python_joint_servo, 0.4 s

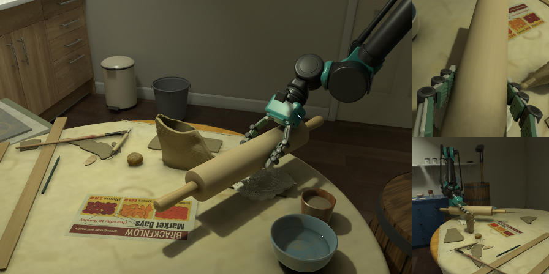R joints -32 19 152 45 75 104, 539 375 836, -15 72 -68, 98 21 0, 75. Camera -123 908 1366, 75 -44 -49, -50 -87 1
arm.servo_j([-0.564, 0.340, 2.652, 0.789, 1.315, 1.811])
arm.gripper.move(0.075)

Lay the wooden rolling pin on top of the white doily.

arm.servo_j([-0.481, 0.379, 2.720, 0.814, 1.380, 1.745])
arm.gripper.move(0.060)
